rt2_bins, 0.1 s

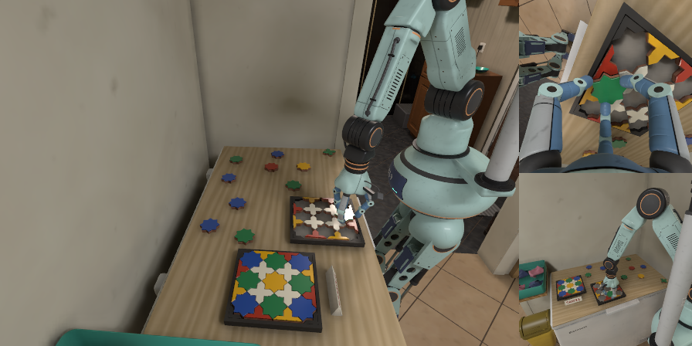R 319 247 52, 0 0 -100, 100 -2 0, 46, tips 0 -30 147, 27 17 147, -27 16 147. Base. Camera 517 914 591, 7 -85 -52, -100 -8 -1

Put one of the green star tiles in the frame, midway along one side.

0 128 128 128 128 128 128 198 128 125 129 131 131 129 125 130 129 128 128 128
